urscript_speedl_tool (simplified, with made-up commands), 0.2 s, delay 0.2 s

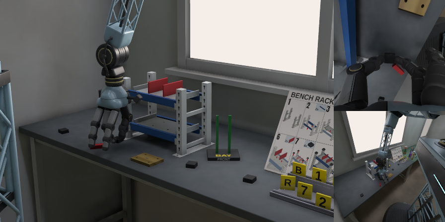R -175 559 1679, 2 100 1, -54 2 -84, 24, tips 0 -24 175, 30 101 173, 0 23 177, -30 98 175. Camera 604, 0 27 96, 100 1 0

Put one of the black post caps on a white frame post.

speedl(in_tool([-0.013, 0.007, -0.103, 0.00, 0.00, -0.23]), a=5)
rq_move(239)
set_thumb([0.000, -0.005, 0.000])
set_index([0.000, 0.000, 0.000])
set_middle([0.000, 0.000, 0.000])
set_ring([0.000, 0.000, 0.000])
